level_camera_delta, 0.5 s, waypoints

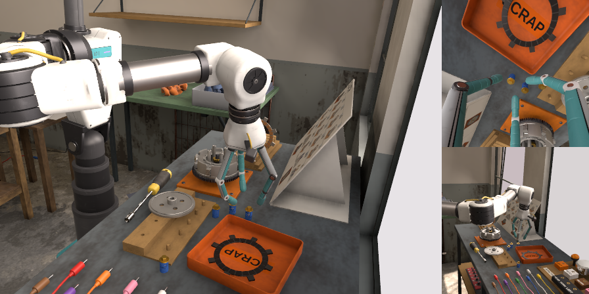R 72 405 671, 9 98 20, -91 -1 42, 45, tips 0 -35 205, 25 15 199, -20 12 199. Base. Camera 482, 2 40 92, 100 -4 0

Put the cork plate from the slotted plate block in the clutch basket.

R548460709546480482496t500507498i500500500m500500500 B500500500
